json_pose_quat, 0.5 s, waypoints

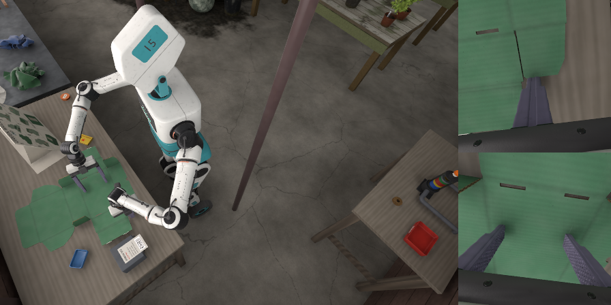R 509 -6 18, -1 38 -92, -100 -2 0, 100. L 401 245 12, 0 2 -100, -100 -3 0, 0. Base. Camera 279 771 1329, -34 -39 -85, -85 52 10
{"right": {"position": [0.509, -0.006, 0.018], "rotation": [0.136, -0.702, 0.685, 0.138], "gripper": 0.100}, "left": {"position": [0.401, 0.245, 0.012], "rotation": [0.008, -0.719, 0.695, 0.006], "gripper": 0.000}, "base": [0.000, 0.000, 0.000]}

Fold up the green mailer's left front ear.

{"right": {"position": [0.506, -0.006, -0.002], "rotation": [0.134, -0.703, 0.685, 0.137]}, "left": {"position": [0.403, 0.231, 0.014], "rotation": [0.001, -0.717, 0.697, 0.000]}}
